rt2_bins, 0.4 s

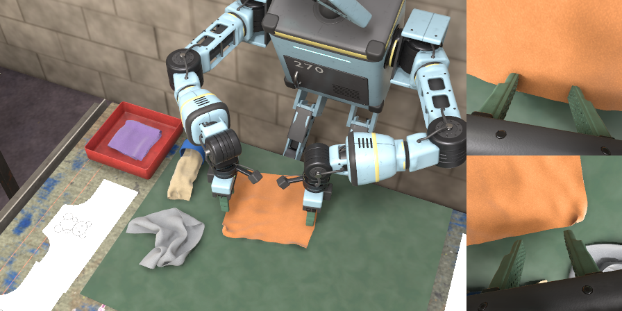R 606 -85 928, -1 1 -100, 97 24 0, 50. L 509 119 868, 0 -1 -100, -97 -25 0, 64. Base. Camera 1406 369 2158, -58 -31 -75, -44 90 -3

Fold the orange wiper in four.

0 112 127 111 128 128 128 117 128 128 128 128 128 128 106 128 128 128
